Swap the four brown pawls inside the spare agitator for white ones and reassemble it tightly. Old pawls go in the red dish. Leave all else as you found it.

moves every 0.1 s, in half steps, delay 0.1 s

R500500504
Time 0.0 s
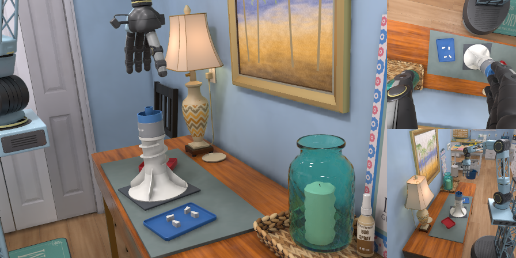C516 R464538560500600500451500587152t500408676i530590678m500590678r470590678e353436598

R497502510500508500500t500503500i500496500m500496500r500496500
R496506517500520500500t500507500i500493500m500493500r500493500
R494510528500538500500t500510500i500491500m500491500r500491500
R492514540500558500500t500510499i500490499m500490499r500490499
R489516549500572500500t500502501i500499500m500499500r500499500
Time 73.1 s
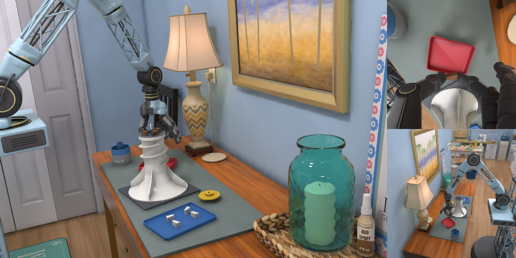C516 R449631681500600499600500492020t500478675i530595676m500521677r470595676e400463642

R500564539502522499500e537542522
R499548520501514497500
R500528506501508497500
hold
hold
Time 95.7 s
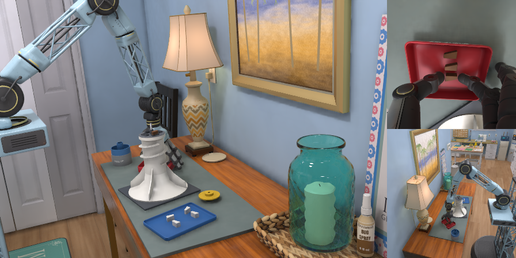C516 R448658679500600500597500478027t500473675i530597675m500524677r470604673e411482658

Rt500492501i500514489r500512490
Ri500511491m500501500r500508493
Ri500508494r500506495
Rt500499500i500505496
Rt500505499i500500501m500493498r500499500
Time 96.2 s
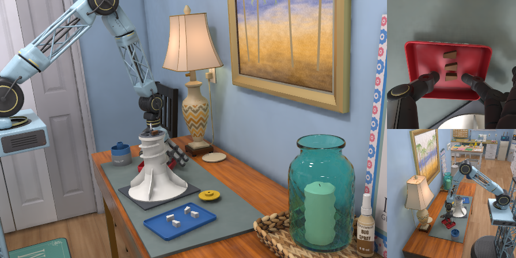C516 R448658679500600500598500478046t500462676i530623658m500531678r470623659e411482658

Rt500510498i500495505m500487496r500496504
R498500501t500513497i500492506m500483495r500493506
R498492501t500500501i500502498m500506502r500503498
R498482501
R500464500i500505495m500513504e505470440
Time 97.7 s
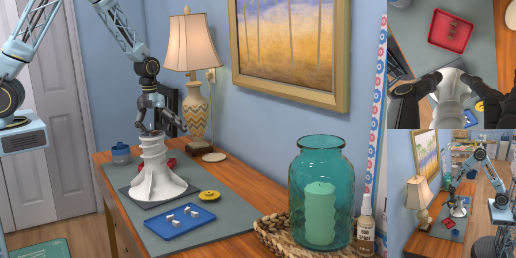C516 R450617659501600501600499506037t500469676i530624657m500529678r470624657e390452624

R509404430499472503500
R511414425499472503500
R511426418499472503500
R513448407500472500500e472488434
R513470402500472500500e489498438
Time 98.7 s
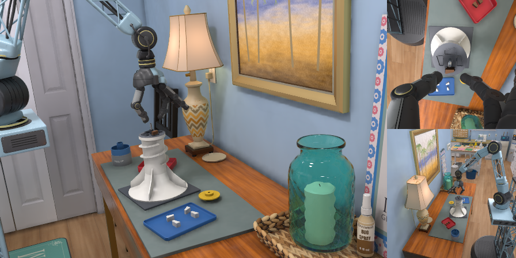C516 R456588614500600501584500554037t500469676i530624657m500529678r470624657e369441600

hold
R500502504
R501502502500500500500
hold
R499502503
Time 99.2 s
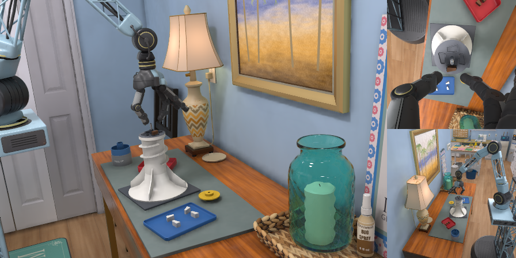C516 R456589613500600500583500556037t500469676i530624657m500529678r470624657e370441599

hold
R500510504
R500522504
R500536504
R499544503
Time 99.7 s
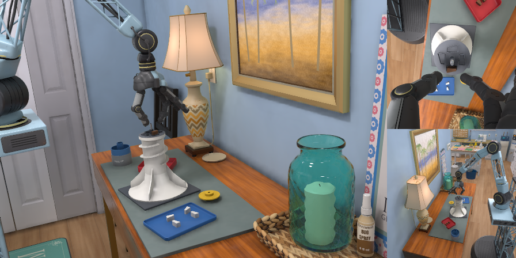C516 R456590613500600500583500556037t500469676i530624657m500529678r470624657e371442599

R499544503
R499536503t500502500m500498500
R497524503t500505500m500495500
R497514503t500505500m500495500
Rt500505500m500495500
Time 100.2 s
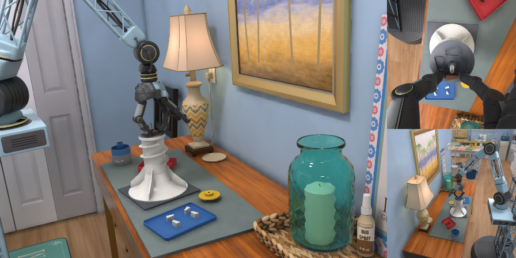C516 R456600613500600500583500556033t500470676i530624657m500527678r470624657e378445598

Rt500505500m500495500
Rt500505500m500495500
Rt500501500m500498500
Rt500504498i500498502m500493497r500498501
Rt500505498i500494505m500491497r500496504
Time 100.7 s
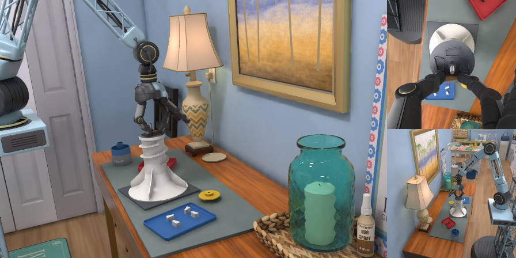C516 R456600613500600500583500556024t500476676i530624657m500522678r470624657e378445599

R501502502t500507498i500493506m500489497r500493506
R499490503i500492506m500489496r500492506
R499474503t500507498i500492506m500488496r500492506
R498446505t500508498i500492506m500487496r500492506
R497426510500502500500t500509497i500492505m500486495r500492505
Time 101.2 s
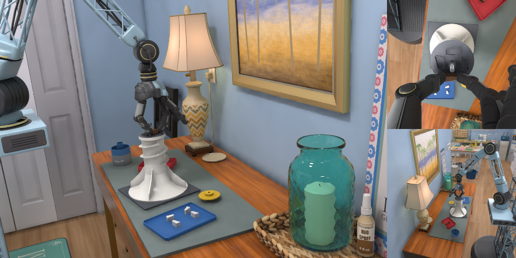C516 R456598613500600500583500556021t500477675i530615665m500521678r470615665e376444599

R494420524500506500500i500492505m500485495r500492505
R493432542500510500500t500510497i500492505m500483494r500493504
R491470564498516501500t500511497i500492505r500492504
R486510579499524503500i500492504r500493504
R484552586501528502500t500511496r500493503e554520500
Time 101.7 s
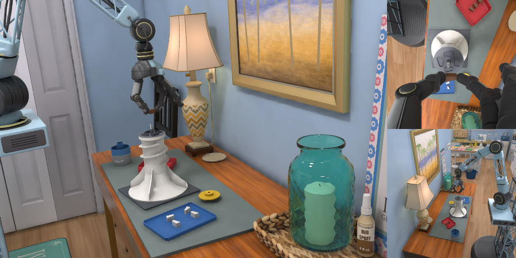C516 R455581619501600500586499551020t500477675i530604672m500520678r470605671e364439604

R486576585500530500500i500496502r500494503e572528502
R484592581500530500500i500497501
R484598581500530500500
R484600579502530499500
R484598579501530497500
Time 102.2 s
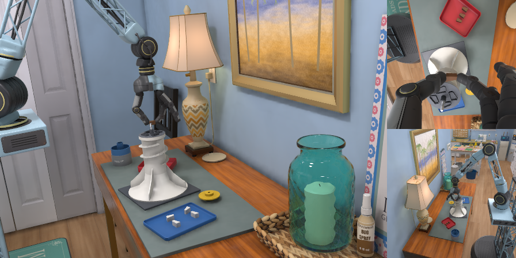C516 R451599642499600500597501525020t500477675i530595676m500520678r470595676e379445611

R483598577499530498500
R483598577499530498500
R487598576501530497500
R486598570501530497500
R488592556500528500500
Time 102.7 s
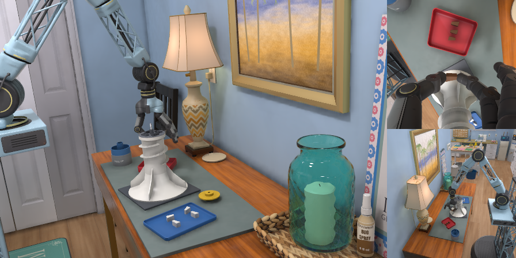C516 R447625662500600500600500497020t500477675i530595676m500520678r470595676e396458631

R490582540500524500500
R496560523501516497500
R497540510501510497500
R497518503
hold
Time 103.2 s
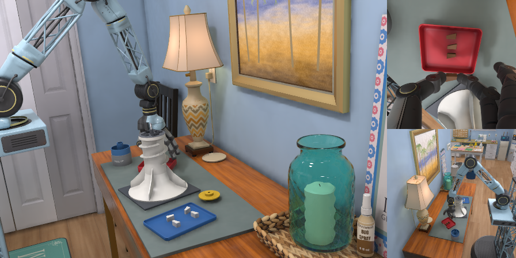C516 R446643671500600500598500479020t500477675i530595676m500520678r470595676e405469647

hold
hold
R499504503
hold
hold
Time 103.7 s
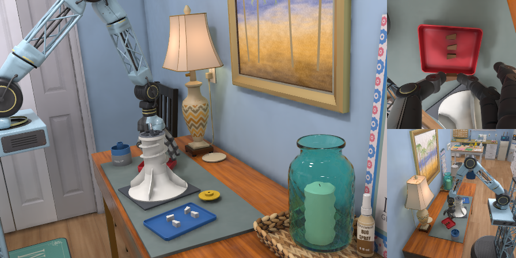C516 R446644671500600500598500478020t500477675i530595676m500520678r470595676e405470647

R498504501
hold
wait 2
R498512507
R498524511
R497542514
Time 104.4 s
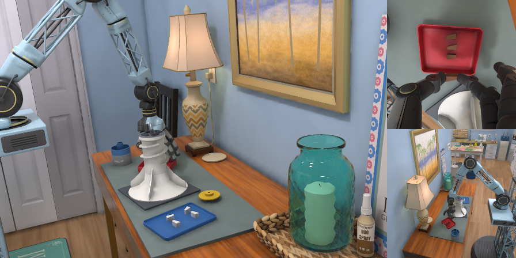C516 R446645671500600500598500478020t500477675i530595676m500520678r470595676e405470648

R499554513500502500500
R497556510
R500546504
R498528501
R498516501
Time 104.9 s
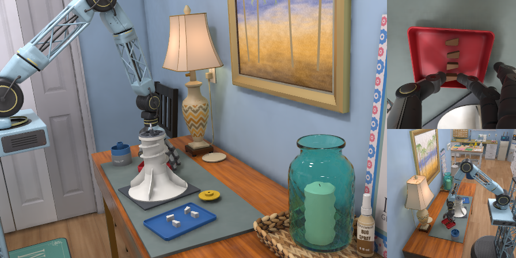C516 R445656674500600500597500477020t500477675i530595676m500520678r470595676e411479654

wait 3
Rt500505498m500491497
Rt500499500m500499500
Rm500501500
hold
Rt500499500m500501500
Rm500501500
Rt500495500i500502499m500505500r500502499
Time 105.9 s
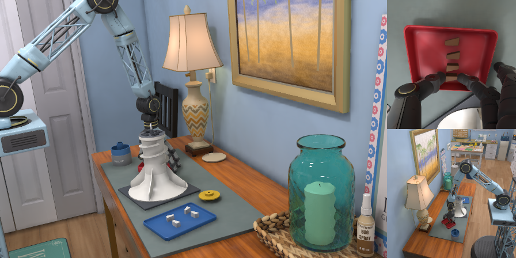C516 R445658673500600500597500477023t500476675i530595676m500522678r470595676e412480655

Rt500489500i500514493m500510500r500515492
Rt500487500i500520489m500512500r500519489
Rt500488500i500519488m500511500r500522486
Rt500492500i500515489r500515489
Rt500497500i500512491m500502500r500511491
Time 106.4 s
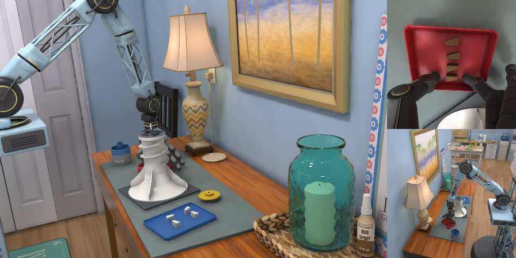C516 R445658673500600500597500477048t500463675i530615664m500534678r470617664e412480655

Rt500502500i500507495m500496500r500505495
Rt500508499i500497502m500488498r500497502
Rt500513498i500493506m500482496r500492506
Rt500512498i500491507m500484496
Rt500499501i500503497m500507502r500506496
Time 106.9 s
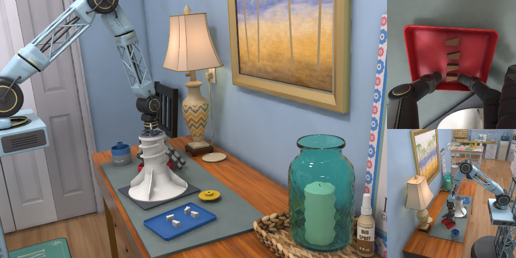C516 R445658673500600500597500477028t500470674i530616665m500521675r470618662e412481655

Ri500508494m500513504r500507495
Rt500494502m500513504r500506495
Rt500496501i500507494m500505501
Rt500497501i500505496
Ri500505496m500502501r500503497
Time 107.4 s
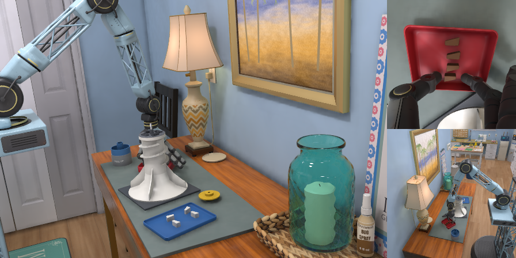C516 R445658673500600500597500477040t500467676i530618662m500531678r470622659e412480655

Rt500498501
Ri500504496m500502500
R499498503t500498500
R499490503
R499470498t500499500m500501500
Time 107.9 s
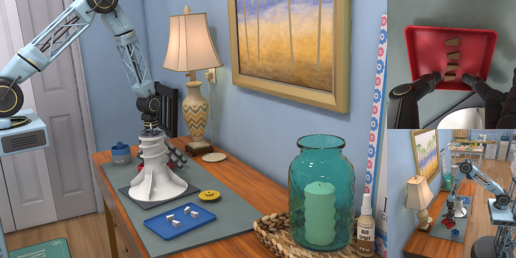C516 R445657674500600500597500477044t500465676i530624658m500532678r470622659e412480655

R500448494500498500500t500501500m500499500e495460431
R502426482500496500500t500504500m500496500r500503498e485444413
R507410467500494500500t500503499m500497499r500502498e477434397
R509400451500492500500t500507498i500496504m500491498r500499500e468430384
R512394437498488501500t500502500i500501500m500498500r500501499
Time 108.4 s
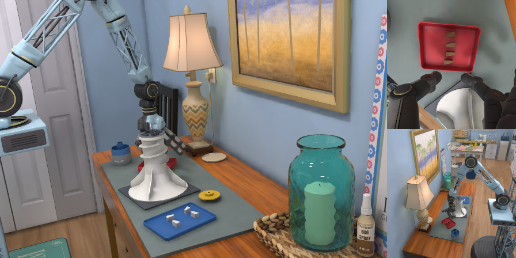C516 R447639668501600501598500480039t500467676i530624657m500530678r470623658e405468645

R513392428499488503500t500503499i500499501m500496499r500500501
R512392427499488503500t500499501i500501499m500502501r500502498
R514392426501486502500i500502498m500502501
R515390428498486501500r500501499
R514394426499488503500r500505496
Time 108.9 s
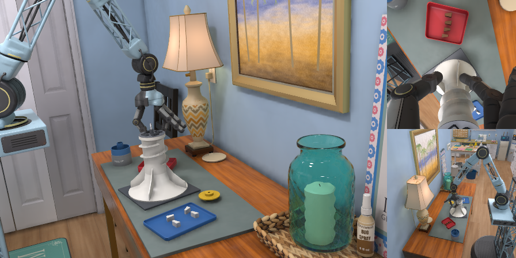C516 R450610649501600501600499492035t500469676i530622659m500528678r470621661e388450622

R516400425499488503500r500505496
R519414415501486502500r500502498
R520434402498486501500
R521462389498488501500r500501499
R524486381499488503500r500503497e514508437
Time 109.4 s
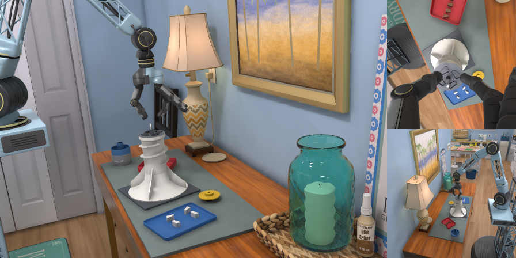C516 R455587625501600500600499504036t500469676i530622659m500528678r470622659e369441608

R527506378501486502500
R524524381500486500500
R520548391497488499500
R517572405497488499500
R519592415497488499500
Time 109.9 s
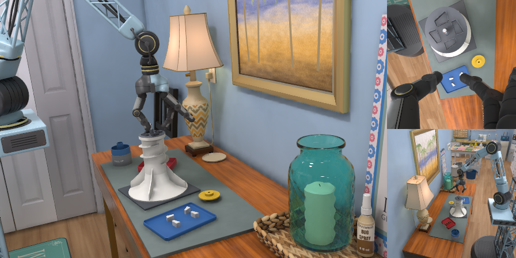C516 R461593594500600501599500516036t500469676i530622659m500528678r470622659e372443597

R516604421497486499500
R514610421498486501500
R515612423499486498500e590580407
R516612425499488498500e585586404
R514612426499488498500e579592407
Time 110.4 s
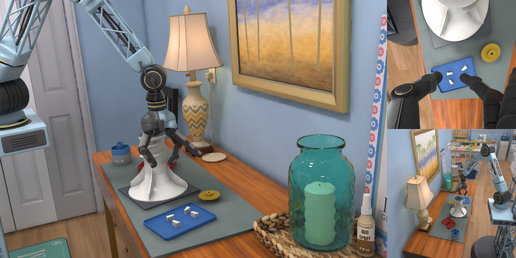C516 R465617574499600501596501527036t500469676i530622659m500528678r470622659e391456582

R512608433497488499500e573594413
R509598447497488499500
R506578466499492498500
R503554481499494496500
R500530494
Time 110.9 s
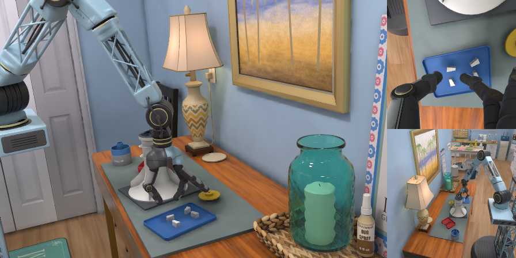C516 R468644557499600501593500537036t500469676i530622659m500528678r470622659e406473568

R501512502
hold
hold
R499502503
hold
hold
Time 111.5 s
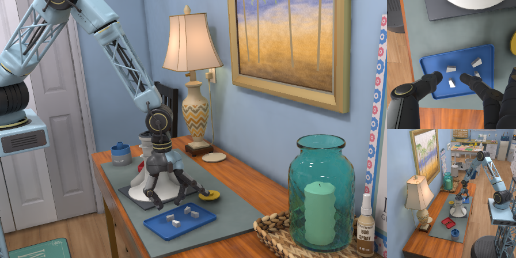C516 R469646557500600500593500538036t500469676i530622659m500528678r470622659e408475567

hold
R499500503
R499500503
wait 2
R499510503
R499522503
R498538501498502501500
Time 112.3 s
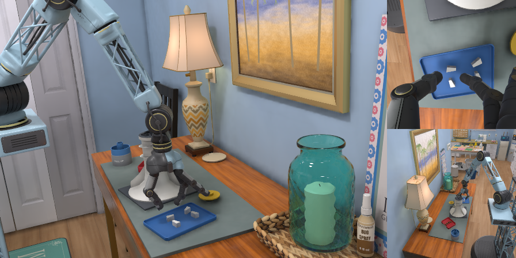C516 R469646556500600500593499538036t500469676i530622659m500528678r470622659e408475567

R500546500
R500544500500502500500
R499534503t500502500i500502498m500498500r500502498
R497522503t500505500m500495500
R498514505t500505500
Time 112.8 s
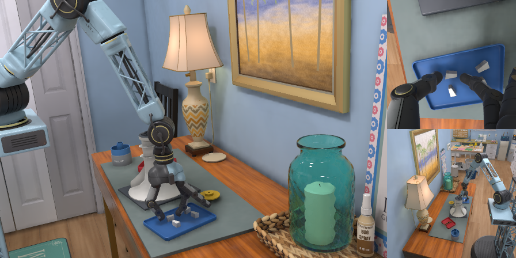C516 R469657556500600500593500536035t500469676i530622659m500528678r470622659e414482566

Rt500505500m500495500
Rt500505500m500495500
Rt500505500
Rt500501500m500499500
Rt500505498i500502498m500493497r500502498
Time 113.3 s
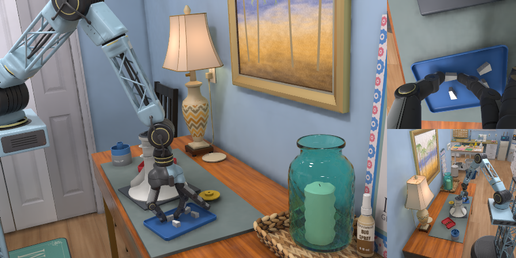C516 R468658556500600500593500537023t500475676i530622660m500521678r470621660e415483566

Rt500509497i500498502m500486495r500498502
Rt500512496i500494505m500483494r500494505
R499496503i500492506m500484494r500492506
R499484503i500491506r500492506
R498462505i500493505m500484494r500494505
R496442512i500492505r500493504
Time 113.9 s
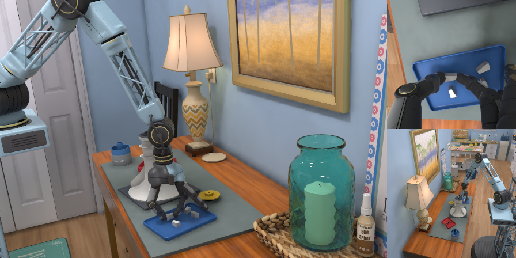C516 R469656556500600500593500536020t500476675i530611668m500519677r470612667e414482567

R495426526500496500500i500492505r500496503
R493416542
R487410559500494500500i500495503
R485408572500492500500
R484408579499490503500
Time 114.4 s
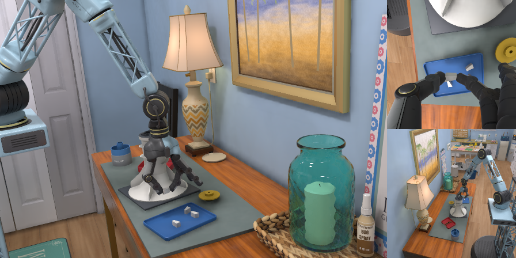C516 R466634566501600500592499540020t500476675i530602673m500519677r470607671e403467573

R483408582499492503500
R483408582501492502500
R483408582501490502500
R484408579501490502500e453470506
R485410583501492502500
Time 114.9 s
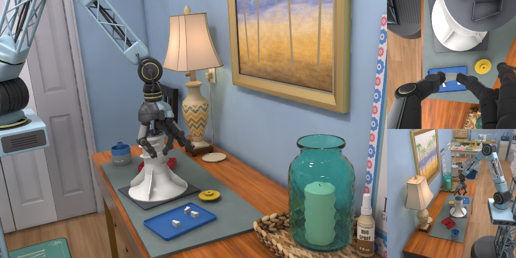C516 R462612584501600500588500547020t500476675i530601674m500519677r470607671e386451586

R482422586501492502500
R482436591501492502500
R484464586501492502500
R485486572501494502500
R492504550503496501500
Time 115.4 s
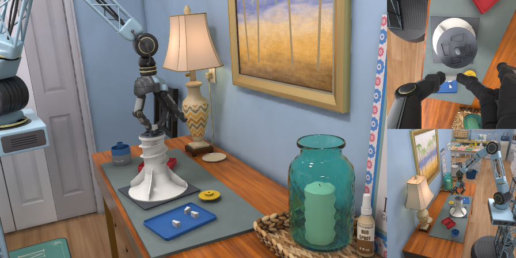C516 R457593608500600499584500554020t500476675i530601674m500519677r470608671e373443596

R495512530502496499500
R496512512500498500500
hold
hold
hold
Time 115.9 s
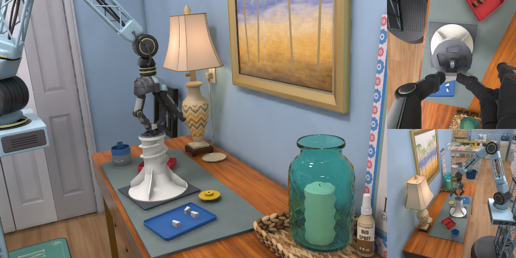C516 R456594613500600500583500556020t500476675i530601674m500519677r470608671e373443599

R500504504
R500510504
R500518504
R500522504
R500522504
R499520503
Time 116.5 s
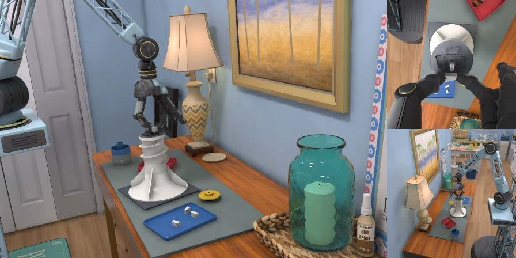C516 R456597613500600500583500556020t500476675i530601674m500519677r470608671e376444599

R499516503
R499510503
hold
hold
hold
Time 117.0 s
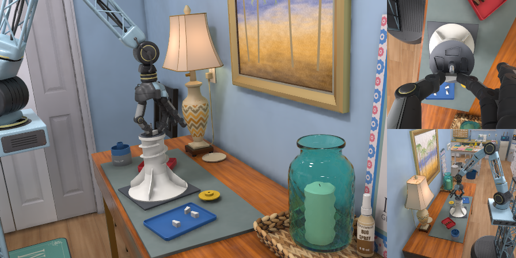C516 R456600613500600500583500556020t500476675i530601674m500519677r470608671e378445598

Rt500506498m500492497
R499504503t500499500m500499500
Rm500501500
Rt500499500
Rt500499500
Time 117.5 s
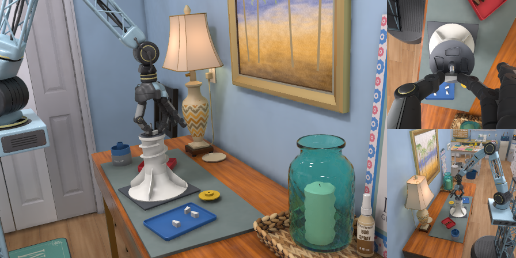C516 R456600613500600500583500556023t500475676i530601674m500521678r470608671e378445598

Rt500499500m500501500
Rt500495500m500504500
Rt500496500m500504500
Ri500504497m500504500r500503498
Rt500499500i500513491r500508494
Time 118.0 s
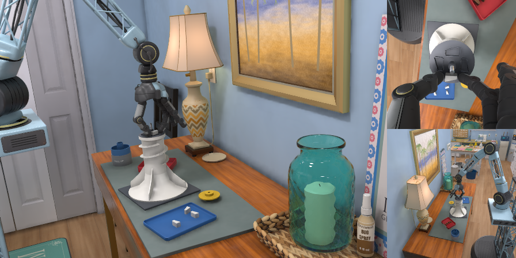C516 R456600613500600500583500556030t500471676i530601674m500524678r470608671e378445598

Ri500515490m500502500r500511492
Ri500515490r500510492
Ri500511492r500509493
Ri500507494r500509492
R500498504i500504496r500508493
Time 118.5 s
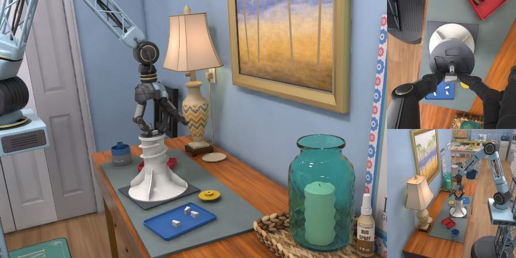C516 R456600613500600500583500556033t500470676i530620661m500527678r470617664e378445598

R500488504i500505496r500505496
R500476500500502500500i500505496r500505496
R500466494500504500500i500505496r500503497
R504474477500514500500t500499500m500501500
R511494457500526500500r500502498
